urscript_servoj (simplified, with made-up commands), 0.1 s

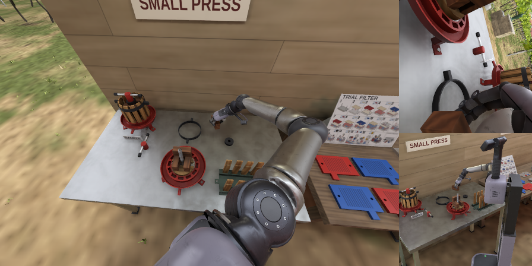R joints 101 91 60 81 -47 -50 -101, 440 -458 142, 28 -15 -95, 46 89 0, 23, tips 12 20 104, 21 55 105, 6 56 105, -8 35 48. Torso joints 846. Base. Head -40 52. Camera 108 -52 712, 47 -39 -79, -64 -77 0
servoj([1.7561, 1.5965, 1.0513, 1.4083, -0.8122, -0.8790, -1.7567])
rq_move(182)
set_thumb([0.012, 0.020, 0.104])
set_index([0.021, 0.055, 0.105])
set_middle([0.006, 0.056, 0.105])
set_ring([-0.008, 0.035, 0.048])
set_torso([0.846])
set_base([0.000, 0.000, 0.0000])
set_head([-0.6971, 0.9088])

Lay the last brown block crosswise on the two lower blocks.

servoj([1.7088, 1.7543, 1.2542, 1.6161, -0.9053, -1.1511, -1.8589])
rq_move(229)
set_thumb([0.015, 0.037, 0.099])
set_index([0.019, 0.045, 0.103])
set_middle([0.005, 0.048, 0.102])
set_ring([-0.008, 0.036, 0.047])
